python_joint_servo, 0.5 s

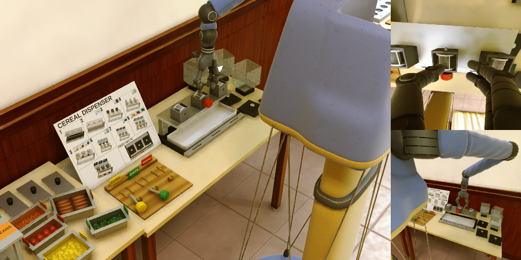R joints 89 41 -121 104 -57 -6 -117, 693 -239 228, -1 5 -100, -3 -100 -5, 50, tips 0 -37 177, 15 35 179, -15 36 178. Torso joints 946. Base. Camera -559 1402 1522, 50 -62 -60, -78 -63 1
arm.servo_j([1.556, 0.711, -2.104, 1.817, -1.002, -0.110, -2.046])
arm.gripper.move(0.050)
arm.move_thumb(0.000, -0.037, 0.177)
arm.move_index(0.015, 0.035, 0.179)
arm.move_middle(-0.015, 0.036, 0.178)
torso.move(0.946)
base.move(0.000, 0.000, 0.000)

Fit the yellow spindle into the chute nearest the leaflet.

arm.servo_j([1.569, 0.682, -2.069, 1.868, -1.035, -0.118, -1.944])
arm.gripper.move(0.057)
arm.move_thumb(0.000, -0.040, 0.177)
arm.move_index(0.015, 0.039, 0.179)
arm.move_middle(-0.015, 0.039, 0.178)
